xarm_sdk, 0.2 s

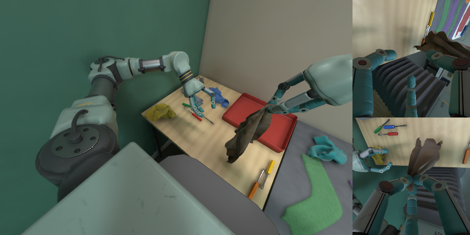R 433 -10 359, 2 40 -91, -67 -67 -31, 2, tips 0 -6 148, 7 7 148, -8 7 147. L 452 185 198, -5 -73 -68, 61 -56 56, 61, tips 0 38 147, 33 -19 146, -33 -19 146. Base. Camera 85 51 590, 49 41 -77, 64 -77 0
right.set_servo_cartesian([433.3, -10.1, 359.0, -161.1, 14.9, -40.2])
right.set_gripper_position(12)
right.move_thumb(0.0, -6.0, 148.1)
right.move_index(7.5, 7.1, 148.1)
right.move_middle(-8.0, 7.0, 147.2)
left.set_servo_cartesian([451.5, 184.8, 198.1, 140.7, 28.1, 26.1])
left.set_gripper_position(363)
left.move_thumb(0.0, 38.2, 146.6)
left.move_index(33.3, -19.2, 146.2)
left.move_middle(-33.2, -19.2, 146.4)
base.move(0.0, 0.0, 0.0)

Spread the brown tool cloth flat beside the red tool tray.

right.set_servo_cartesian([433.4, -10.8, 369.5, -162.2, 13.0, -39.3])
right.set_gripper_position(0)
right.move_thumb(0.0, 8.1, 140.3)
right.move_index(-7.7, -4.9, 138.2)
right.move_middle(5.6, -3.2, 138.1)
left.set_servo_cartesian([451.7, 187.5, 191.0, 138.0, 29.5, 25.3])
left.set_gripper_position(364)
left.move_thumb(0.0, 38.3, 146.4)
left.move_index(33.3, -19.3, 146.1)
left.move_middle(-33.6, -19.4, 146.6)
base.move(0.0, 0.1, 0.0)
